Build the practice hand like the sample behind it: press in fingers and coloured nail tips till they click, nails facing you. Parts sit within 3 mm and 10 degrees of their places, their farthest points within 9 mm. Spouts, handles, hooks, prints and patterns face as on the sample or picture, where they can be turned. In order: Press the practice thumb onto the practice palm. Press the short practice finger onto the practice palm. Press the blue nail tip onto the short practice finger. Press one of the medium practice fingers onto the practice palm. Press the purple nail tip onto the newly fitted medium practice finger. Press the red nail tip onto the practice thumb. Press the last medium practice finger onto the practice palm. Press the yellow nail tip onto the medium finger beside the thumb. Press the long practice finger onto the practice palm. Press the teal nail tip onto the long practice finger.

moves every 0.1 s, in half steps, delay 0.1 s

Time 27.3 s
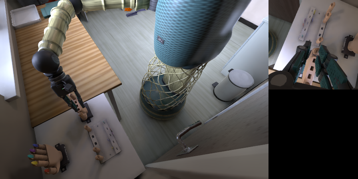C559 R429642309524590463417499444022e408595449

R560544435496496499500e514528436
R557546438499496498500e516528436
R557548438499496498500
R557552438496496499496e522532438
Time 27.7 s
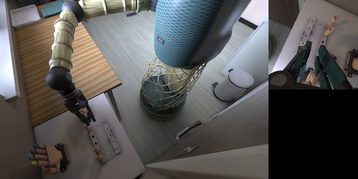C559 R444652293527588462420499441019e412600434

R556552440496496499500e522538439
R554554442496496499500e525538442
R549554446e526538445
R541544453498498500500e524528453
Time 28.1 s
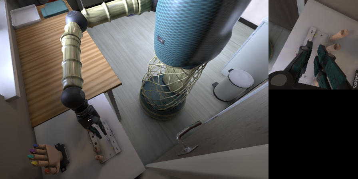C559 R456665280530587462422500438015e417608420

R528542472498498500500e516526471
R511534490
R500516498
hold
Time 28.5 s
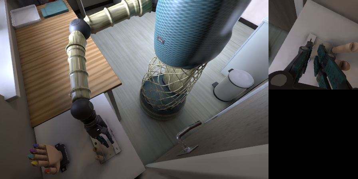C559 R462674273531587461423499437015e421613413

hold
hold
hold
hold
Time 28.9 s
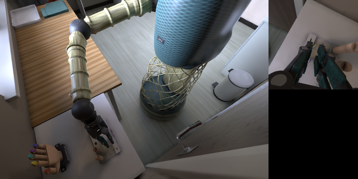C559 R463674273531587461422499437015e421614413

R500500502
hold
hold
hold
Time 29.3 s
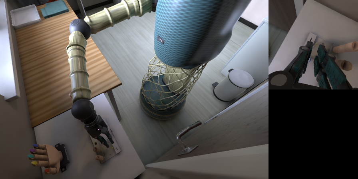C559 R462674273531587461422499437015e421614414

R500508500500504498500
R500516500499506498500
R500522500
R502520500500502500500
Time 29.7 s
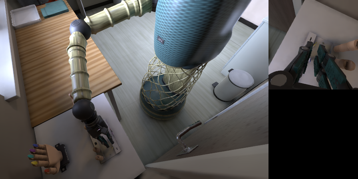C559 R462677273531586459421499439015e421614414

R502512500
R500504500
hold
R500500500500500500485
hold
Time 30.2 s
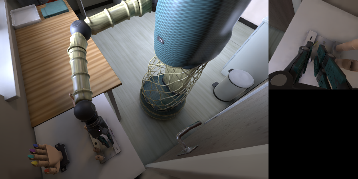C559 R462679273530586459420500439015e421615414

hold
hold
hold
hold
hold
